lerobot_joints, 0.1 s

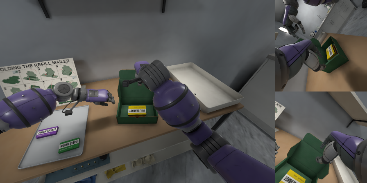R joints 50 10 -38 113 0 -85 34, 534 -4 273, 41 7 -91, 90 13 42, 22, tips 15 21 124, 15 73 126, 6 44 74, -10 40 66. L joints 60 55 -63 90 118 -41 -86, 498 153 135, 38 -27 -88, -5 95 -32, 14, tips 15 -26 124, 15 -67 126, 6 -43 74, -10 -40 66. Torso joints 527. Base. Head 0 42. Camera 103 0 579, 74 0 -67, 0 -100 0
{"right_j1.pos": 49.5, "right_j2.pos": 9.7, "right_j3.pos": -37.8, "right_j4.pos": 113.5, "right_j5.pos": -0.2, "right_j6.pos": -85.0, "right_j7.pos": 34.4, "right_grip.pos": 23, "right_thumb_x.pos": 14.9, "right_thumb_y.pos": 20.6, "right_thumb_z.pos": 124.1, "right_index_x.pos": 15.3, "right_index_y.pos": 72.7, "right_index_z.pos": 125.6, "right_middle_x.pos": 6.3, "right_middle_y.pos": 43.5, "right_middle_z.pos": 74.1, "right_ring_x.pos": -10.1, "right_ring_y.pos": 40.5, "right_ring_z.pos": 65.7, "left_j1.pos": 59.5, "left_j2.pos": 54.8, "left_j3.pos": -63.0, "left_j4.pos": 90.3, "left_j5.pos": 117.5, "left_j6.pos": -40.6, "left_j7.pos": -86.0, "left_grip.pos": 14, "left_thumb_x.pos": 14.8, "left_thumb_y.pos": -26.4, "left_thumb_z.pos": 124.0, "left_index_x.pos": 15.3, "left_index_y.pos": -67.0, "left_index_z.pos": 125.6, "left_middle_x.pos": 6.2, "left_middle_y.pos": -43.2, "left_middle_z.pos": 74.4, "left_ring_x.pos": -9.9, "left_ring_y.pos": -40.2, "left_ring_z.pos": 65.9, "t1.pos": 526.6, "forward.pos": 0.0, "left.pos": 0.0, "turn_left.pos": 0.0, "pan.pos": 0.0, "tilt.pos": 42.0}

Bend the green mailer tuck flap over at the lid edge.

{"right_j1.pos": 61.8, "right_j2.pos": 7.5, "right_j3.pos": -44.0, "right_j4.pos": 101.1, "right_j5.pos": -0.6, "right_j6.pos": -87.3, "right_j7.pos": 43.6, "right_grip.pos": 24, "right_thumb_x.pos": 14.8, "right_thumb_y.pos": 20.1, "right_thumb_z.pos": 124.2, "right_index_x.pos": 15.2, "right_index_y.pos": 72.7, "right_index_z.pos": 125.6, "right_middle_x.pos": 6.3, "right_middle_y.pos": 43.6, "right_middle_z.pos": 74.4, "right_ring_x.pos": -10.1, "right_ring_y.pos": 40.4, "right_ring_z.pos": 65.0, "left_j1.pos": 59.4, "left_j2.pos": 54.6, "left_j3.pos": -63.9, "left_j4.pos": 88.6, "left_j5.pos": 119.9, "left_j6.pos": -41.3, "left_j7.pos": -80.2, "left_grip.pos": 14, "left_thumb_x.pos": 14.9, "left_thumb_y.pos": -26.3, "left_thumb_z.pos": 124.0, "left_index_x.pos": 14.9, "left_index_y.pos": -67.1, "left_index_z.pos": 125.5, "left_middle_x.pos": 6.1, "left_middle_y.pos": -43.1, "left_middle_z.pos": 74.5, "left_ring_x.pos": -9.8, "left_ring_y.pos": -40.1, "left_ring_z.pos": 66.1, "t1.pos": 526.8, "forward.pos": 0.0, "left.pos": -0.1, "turn_left.pos": 0.0, "pan.pos": 0.0, "tilt.pos": 42.0}
